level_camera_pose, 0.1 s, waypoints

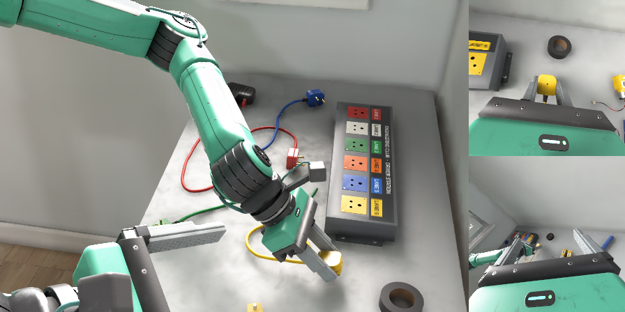R -2 378 305, 82 30 48, 39 32 -86, 110. L 144 679 609, 66 71 -22, -30 -1 -95, 35. Camera 1514, -1 61 79, 100 1 0
R500595326582530548539532414110 L536670402566571478470499405035

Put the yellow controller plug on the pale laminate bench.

L536672402567571479470499405025
